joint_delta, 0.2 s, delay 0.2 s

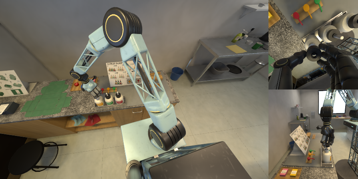R joints -17 41 33 102 -29 49 -163, 552 428 224, -3 -5 -100, -68 -74 6, 46, tips 0 -33 175, 30 25 177, 0 36 178, -30 25 177. Torso joints 659. Base. Camera 10 185 940, 56 -15 -81, -26 -97 0

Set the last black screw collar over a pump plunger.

R497506496502496491504485t500508498i500500500m500487497r500500500 B500500500
